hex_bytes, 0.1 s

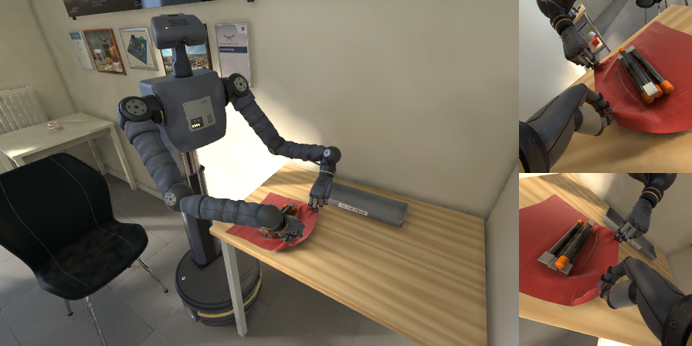R 62 685 661, 3 100 3, 66 -4 75, 0, tips 16 44 122, 23 56 124, 6 55 124, -10 43 56, -22 42 51. L 189 683 829, -2 100 -4, 52 4 85, 0, tips 16 -44 121, 23 -57 124, 6 -55 123, -10 -43 56, -22 -42 51. Base. Camera 734, -3 52 85, 100 6 0

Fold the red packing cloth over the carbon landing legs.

83A7FE7B4800800800FFF8008008008008008008017F37FE8008008008008008008408027AD800800800FF9800800800800800800800800800800800800800800800800800800
